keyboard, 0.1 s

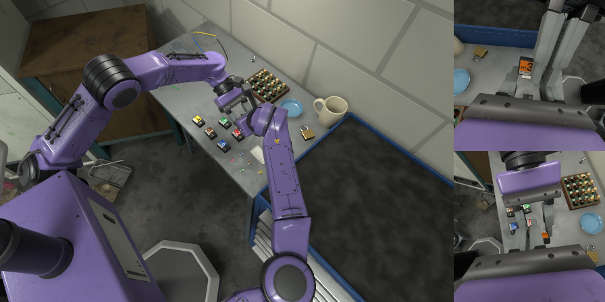R 16 659 486, -31 74 60, 81 -13 57, 9. L 32 698 494, 51 64 -58, -79 9 -60, 44. Camera 824, -4 87 49, 100 5 0

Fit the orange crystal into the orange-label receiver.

R> d1 f2 s1 x9 L> x10
